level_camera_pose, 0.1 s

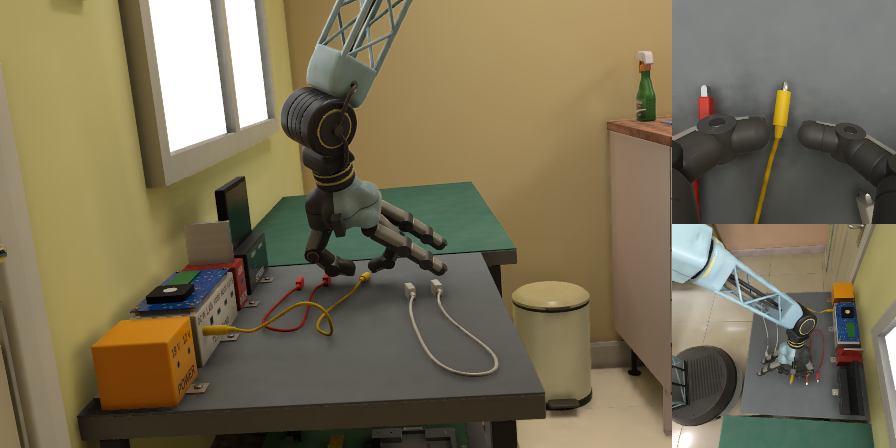R 14 302 1112, 16 90 41, 98 -8 -21, 20, tips 0 -23 158, 30 125 157, 0 20 160, -30 124 157. Camera 1126, -2 20 98, 100 10 0
R504576528516590541598492479020t500500500i500500500m500500500r500500500

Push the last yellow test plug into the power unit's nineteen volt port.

R504579530515590540598492481020i500499500
